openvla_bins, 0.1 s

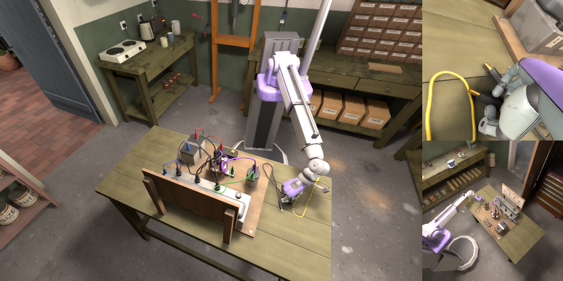R 385 300 969, 4 71 70, -94 26 -22, 2, tips 17 32 105, 19 62 104, 7 36 86, -8 31 78, -19 31 70. Base. Camera 1762, -2 -69 -72

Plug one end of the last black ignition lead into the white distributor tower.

128 128 128 128 128 128 31 128 128 128 128 128 128 128 128 128 128 128 128 128 128 128 128 128 128
